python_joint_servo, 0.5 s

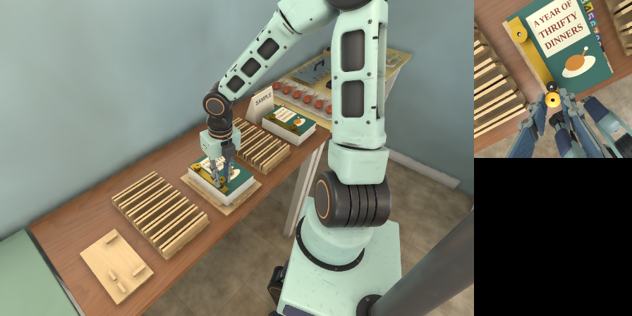R joints 66 24 49 131 -32 37 -139, 354 -140 113, 0 0 -100, -58 -81 1, 24. Torso joints 430. Base. Camera 122 378 744, 24 -68 -69, -93 -36 2
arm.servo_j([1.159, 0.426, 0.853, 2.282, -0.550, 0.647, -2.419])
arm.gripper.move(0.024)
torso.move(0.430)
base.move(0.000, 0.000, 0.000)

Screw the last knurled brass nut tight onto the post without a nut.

arm.servo_j([1.102, 0.481, 0.787, 2.265, -0.623, 0.611, -2.368])
arm.gripper.move(0.001)
